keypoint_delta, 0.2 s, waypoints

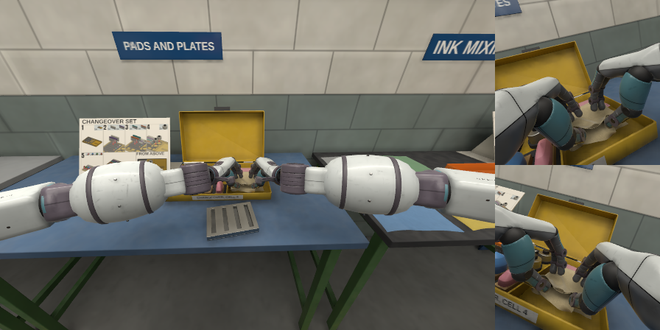R 27 397 589, -37 85 38, -8 -44 90, 26, tips 21 35 153, 30 82 155, 6 80 154. L -41 395 588, 37 84 39, -7 44 -90, 26, tips 21 -35 153, 30 -82 155, 6 -81 154. Base. Camera 1300, 0 48 88, 100 0 0

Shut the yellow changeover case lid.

R500500500499498504500502496t500500500i500500500m500501500 L500500500501498504500502496t500500500i500500500m500500500 B500500500
